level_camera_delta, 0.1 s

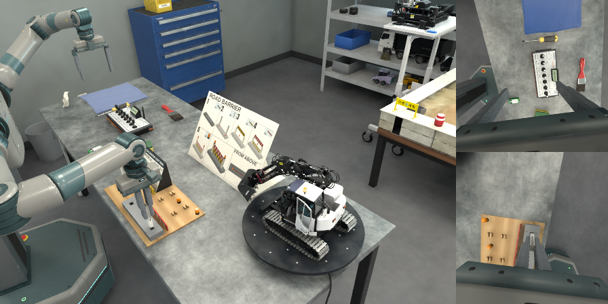R -313 779 836, 0 100 0, -79 0 -61, 11. L -666 573 1602, 0 100 0, 80 0 60, 128. Base. Camera 878, -4 55 83, 100 6 0

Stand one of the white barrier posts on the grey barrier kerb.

R500501500500500500489 L500500500 B500500500
